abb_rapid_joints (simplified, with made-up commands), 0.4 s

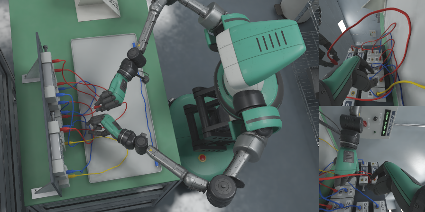R joints 131 33 -105 98 53 -17 8, 654 55 223, 85 18 -50, 1 93 35, 0, tips 14 36 124, 16 58 126, 7 44 66, -10 42 59, -21 41 53. L joints 116 50 -109 100 2 -9 42, 692 86 87, 86 -9 -50, -11 93 -36, 8, tips 15 -30 124, 15 -63 126, 6 -44 74, -10 -40 66, -21 -39 59. Torso joints 158. Base. Camera 720 570 1592, -19 -33 -93, -97 20 13
T_ROB_R: MoveAbsJ [131.1,33.1,-105.3,97.6,52.6,-16.6,8.0], v10, fine, tool0;
T_ROB_R: g_MoveTo 0.1;
T_ROB_R: Set_thumb [13.9,35.8,124.4];
T_ROB_R: Set_index [15.7,57.8,126.4];
T_ROB_R: Set_middle [6.8,43.9,65.7];
T_ROB_R: Set_ring [-9.8,42.3,58.8];
T_ROB_R: Set_little [-21.3,41.2,53.4];
T_ROB_L: MoveAbsJ [115.6,50.1,-109.2,100.5,2.3,-8.6,41.6], v10, fine, tool0;
T_ROB_L: g_MoveTo 8.1;
T_ROB_L: Set_thumb [15.0,-30.3,124.1];
T_ROB_L: Set_index [15.5,-63.1,125.7];
T_ROB_L: Set_middle [6.3,-43.7,73.8];
T_ROB_L: Set_ring [-9.7,-39.6,65.5];
T_ROB_L: Set_little [-21.0,-38.9,59.3];
Set_torso [158.3];
Set_base [0.0,0.0,0.0];

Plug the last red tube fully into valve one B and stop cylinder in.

T_ROB_R: MoveAbsJ [125.5,23.7,-101.3,90.6,45.4,-19.5,12.8], v150, fine, tool0;
T_ROB_R: g_MoveTo 0.0;
T_ROB_R: Set_thumb [16.4,45.7,121.4];
T_ROB_R: Set_index [17.7,47.9,123.4];
T_ROB_R: Set_middle [6.8,45.0,64.7];
T_ROB_R: Set_ring [-9.8,42.3,57.8];
T_ROB_R: Set_little [-21.3,41.2,52.4];
T_ROB_L: MoveAbsJ [134.1,54.8,-121.8,126.2,16.0,-41.0,41.6], v300, fine, tool0;
T_ROB_L: g_MoveTo 8.3;
T_ROB_L: Set_thumb [14.9,-30.2,124.2];
T_ROB_L: Set_index [14.8,-62.8,125.7];
T_ROB_L: Set_middle [6.3,-43.9,73.2];
T_ROB_L: Set_ring [-9.8,-39.7,65.7];
T_ROB_L: Set_little [-21.3,-39.2,59.2];
Set_torso [160.4];
Set_base [0.2,0.0,0.0];
